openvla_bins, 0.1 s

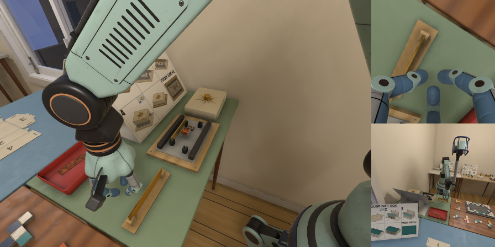R -150 153 403, -3 77 64, -91 -29 30, 16, tips 0 -16 146, 13 8 146, -14 8 146. Base. Camera 1255, -2 -77 -63

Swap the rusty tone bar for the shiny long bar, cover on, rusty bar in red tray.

135 130 125 127 129 126 28 128 128 128 128 128 128 128 128 128 128 128 128
